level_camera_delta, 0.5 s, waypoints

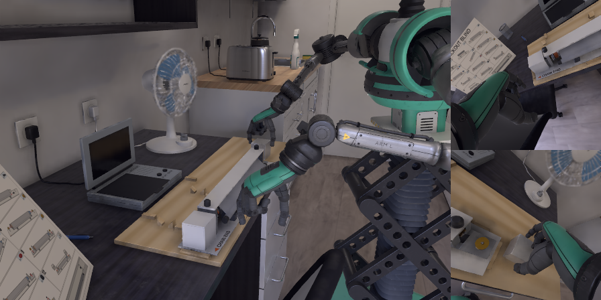R 132 439 1357, 2 100 -1, -90 2 43, 46, tips 15 4 125, 15 88 125, 6 43 74, -10 40 66, -22 39 59. L 74 390 694, 2 100 0, 100 -2 -9, 44, tips 15 -6 125, 14 -86 126, 7 -44 74, -10 -40 66, -21 -39 59. Base. Camera 511, 0 33 94, 100 0 0

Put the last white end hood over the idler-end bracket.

R500508500500500500498t500502500i500497500m500500500r500500501l500500500 L500500500500500500501t500500500i500500500m500500500r500500500l500500500 B500500500
